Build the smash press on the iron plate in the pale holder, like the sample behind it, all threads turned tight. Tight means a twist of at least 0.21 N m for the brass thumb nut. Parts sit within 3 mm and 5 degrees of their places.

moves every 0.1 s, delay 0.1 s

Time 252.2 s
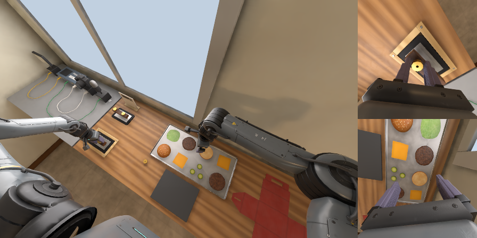C561 R530670303495600506515495599094e582575252 L359710319500600500405500468036e358574281

L500500500500467500500
L500500500500485500500
L500500500500495499500
hold
hold
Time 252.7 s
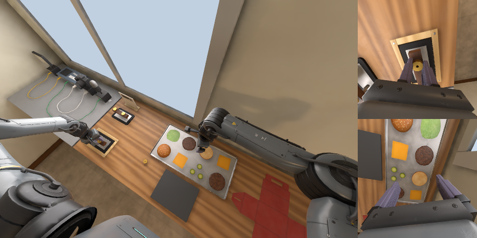C561 R530670303495600506515495599094e582575252 L359710319500600500420500440025e358574281

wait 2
L500500500500522500500
L500500500500544500500
L500500500500551500500
L500500500500551500500
L500500500500551500500
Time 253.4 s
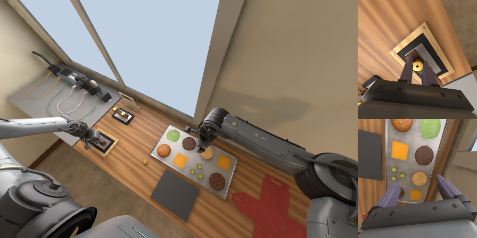C561 R530669303495600506515495599094e583575252 L359710319500600500400500497025e358575281

L500500500500552500500
L500500500500552500500
L500500500500551500500
L500500500500551500500
L500500500500552500500
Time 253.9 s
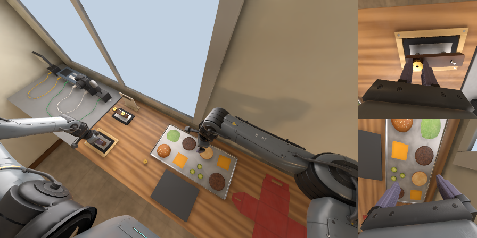C561 R530670303495600506515495599094e583575252 L359710319500600500434500575025e358575281

L500500500500552500500
L499500500500551500500
L499500500500551500500
L500500500500552500500
L500500501500552500500
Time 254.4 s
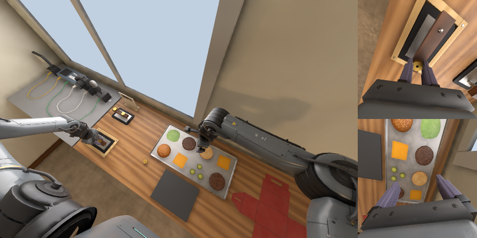C561 R530670303495600506515495599094e582575252 L359710319500600500535500594025e358575281

L500500501500552500500
L500500501500551500500
L500500501500551500500
L500500501500552500500
L500500501500552500500
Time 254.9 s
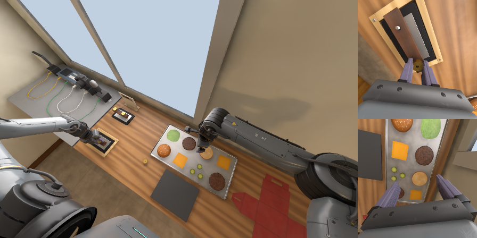C561 R530670303495600506515495599094e582575252 L359710319500600500595500532025e359574281

L500500501500552500500
L500500501500551500500
L500500501500551500500
L500500501500552500500
L500500501500552500500
